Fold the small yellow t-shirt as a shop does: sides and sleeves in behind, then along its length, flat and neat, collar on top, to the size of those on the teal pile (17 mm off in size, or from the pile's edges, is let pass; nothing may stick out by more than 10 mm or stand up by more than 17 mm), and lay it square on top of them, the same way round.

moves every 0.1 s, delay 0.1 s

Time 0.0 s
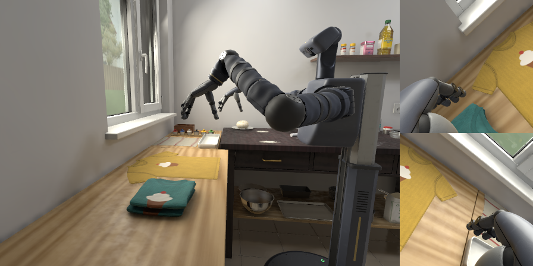C510 R545522571500600500403500523096t515488623i521606624m504606625r487607622l472604602e606509628 L502521462500600500597500477096t515512623i521394624m504394625r487393622l472396602e554512391

hold
B500500503
B501500512
B503500525
L500500498 B504500538
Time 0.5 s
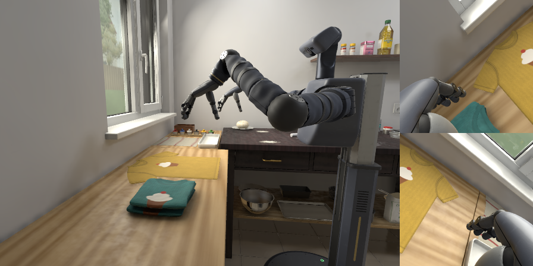C510 R542522568500600500402500520096t515488623i521606624m504606625r487607622l472604602e601509627 L503521457500600500598500480096t515512623i521394624m504394625r487393622l472396602e557512388

R498500498 B505500549
B507500558
R500499498 L501500498 B508500565
R500500499 B508500571
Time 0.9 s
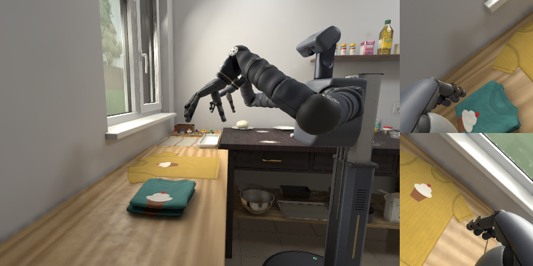C510 R528522550500600500400500503096t515488623i521606624m504606625r487607622l472604602e577509618 L509521434500600500600500497096t515512623i521394624m504394625r487393622l472396602e574512375

B508501576
B508501578
B508501577
B508501575
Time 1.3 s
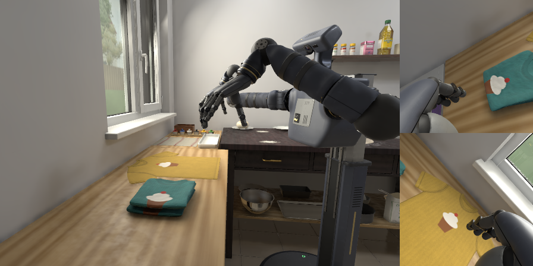C510 R516522521500600500402500481096t515488623i521606624m504606625r487607622l472604602e548509599 L523521404500600500598500520096t515512623i521394624m504394625r487393622l472396602e600512362

B508501571
B508501565
B507500557
B505500547
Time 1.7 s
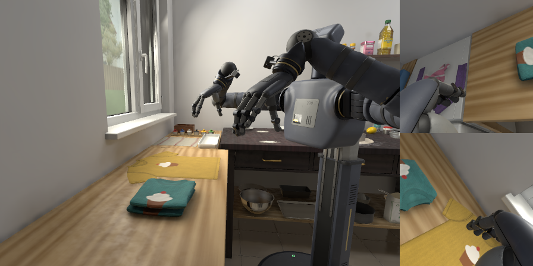C510 R510522495500600500408500461096t515488623i521606624m504606625r487607622l472604602e526509577 L541521381500600500592500539096t515512623i521394624m504394625r487393622l472396602e624512356

B504500537
R501499502 L500499502 B503500525
B501500513
R499500502 L498500502 B505500503
